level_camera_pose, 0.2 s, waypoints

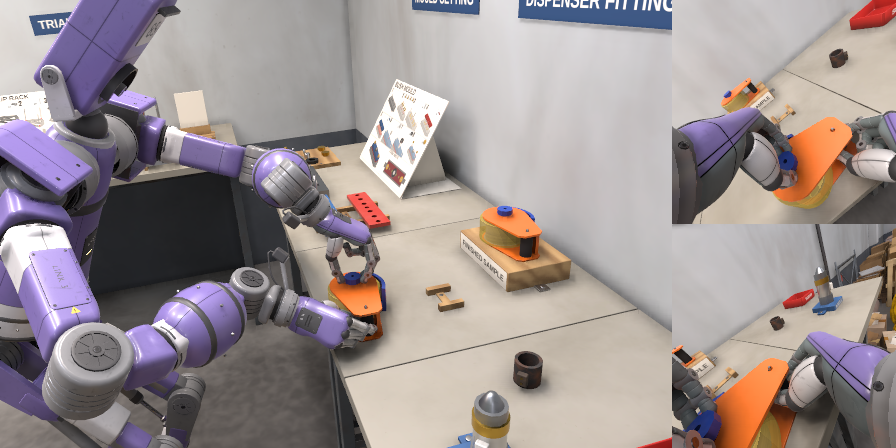R 7 566 783, 67 55 50, 60 0 -80, 8, tips 15 30 124, 15 62 125, 7 45 62, -10 43 56. L -8 513 871, 0 100 0, -100 0 -10, 27, tips 15 -23 124, 24 -65 126, 6 -66 125, -10 -40 66. Camera 1390, -3 42 91, 100 8 0
R502641446567555550560500420008t500500500i500500500m500500500r500500500 L498628468500600500400500490027t500500500i500500500m500500500r500500500

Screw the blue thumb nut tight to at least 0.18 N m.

R502641446567555550560500420000t503522492i504479492 L498629468500600500405500533009t501483496i499504498m500505497r500500497
